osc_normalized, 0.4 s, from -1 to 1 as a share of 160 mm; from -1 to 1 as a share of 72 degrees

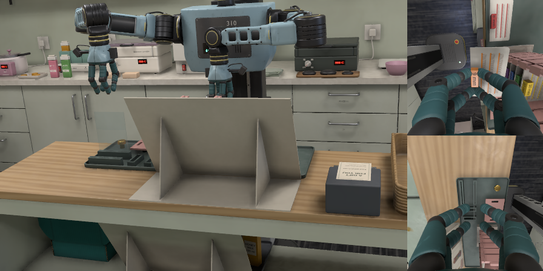R 493 -277 233, 0 0 -100, -100 -1 0, 16, tips 19 -16 131, 19 16 131, -19 16 131, -19 -17 131. L 290 30 131, 7 2 -100, 99 -8 7, 6, tips 19 10 130, 19 -12 131, -19 -6 130, -19 4 130. Base. Camera 1896 513 555, -90 -31 -30, -30 95 -7

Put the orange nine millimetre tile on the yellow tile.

[-0.001, 0.000, 0.000, 0.000, 0.000, 0.000, 0.71, 0.000, 0.000, 0.000, 0.000, 0.000, 0.000, 0.000, 0.000, 0.000, 0.000, 0.000, 0.000, 0.075, -0.138, 0.043, 0.000, -0.004, -0.006, 1.00, 0.000, 0.000, 0.000, 0.000, 0.000, 0.000, 0.000, 0.000, 0.000, 0.000, 0.000, 0.000, 0.000, 0.000, 0.000]
